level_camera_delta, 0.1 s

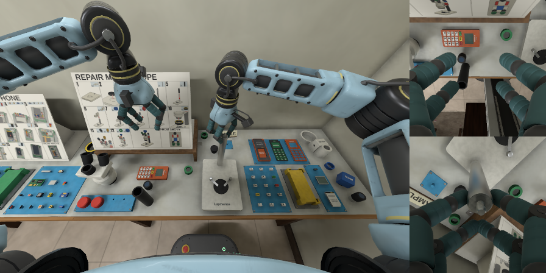R 55 364 312, -3 100 -2, -72 -4 -69, 17, tips 19 -15 129, 19 19 131, -19 4 126, -19 -5 126. L -168 283 292, 0 100 0, 100 0 0, 45, tips 19 31 131, 19 -30 131, -19 -30 131, -19 30 131. Base. Head 0 50. Camera 1370, 0 77 64, 100 0 0

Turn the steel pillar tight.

R510500503501569500485t500531481i500451461m500466470r500534471 L500500500500500500500t500500500i500500500m500500500r500500500 B500500500 E499500
